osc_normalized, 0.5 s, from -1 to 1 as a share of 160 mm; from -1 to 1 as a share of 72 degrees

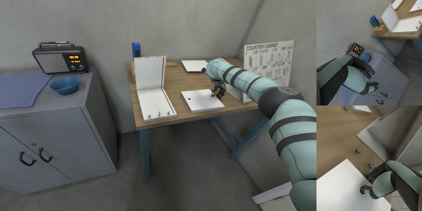R 634 -488 14, 0 13 -99, -2 -99 -13, 9, tips 13 29 104, 16 49 104, 4 51 105. L 405 330 302, 0 0 -100, -97 25 0, 18, tips 13 -24 104, 20 -55 105, 5 -55 105. Base. Head -14 32. Camera 177 -22 442, 71 -20 -68, -24 -97 4

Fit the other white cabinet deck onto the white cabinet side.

[-0.005, 0.011, 0.289, -0.211, -0.003, 0.043, 1.00, 0.000, 0.000, 0.000, -0.001, -0.006, -0.003, 0.000, 0.000, 0.000, 0.000, 0.000, 0.000, 0.000, 0.000, 0.000, 0.54, 0.000, 0.000, 0.000, 0.000, 0.000, 0.000, 0.000, 0.000, 0.000, 0.000, 0.000, 0.000, 0.000, 0.000]
